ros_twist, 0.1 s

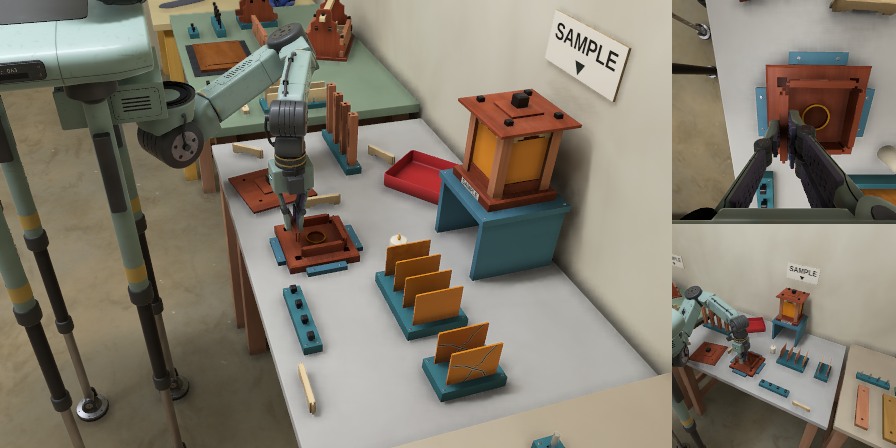R 447 -217 79, 1 0 -100, 100 0 1, 9. Base. Camera 204 -1265 859, 25 77 -59, 95 -30 2

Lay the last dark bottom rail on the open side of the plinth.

twist: {linear: {x: -0.007, y: -0.010, z: -0.072}, angular: {x: 0.00, y: 0.00, z: 0.00}}
gripper: {position: 0.000}
cmd_vel: {linear: {x: 0.000, y: 0.000}, angular: {z: 0.00}}
